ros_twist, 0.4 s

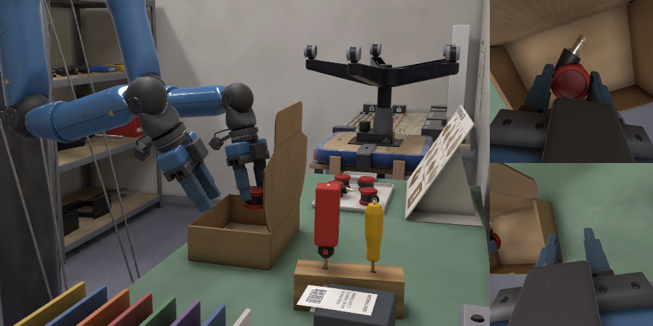R 494 -244 180, 42 23 -88, -1 -97 -26, 35. L 514 12 123, 22 -13 -97, -48 -88 1, 49. Base. Camera 874 -1248 486, -28 93 -22, 96 29 0

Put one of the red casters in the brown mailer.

right_twist: {linear: {x: 0.000, y: 0.000, z: 0.000}, angular: {x: 0.00, y: 0.00, z: 0.00}}
right_gripper: {position: 0.035}
left_twist: {linear: {x: 0.040, y: -0.170, z: -0.118}, angular: {x: -0.06, y: -0.11, z: -0.34}}
left_gripper: {position: 0.040}
cmd_vel: {linear: {x: 0.000, y: 0.000}, angular: {z: 0.000}}
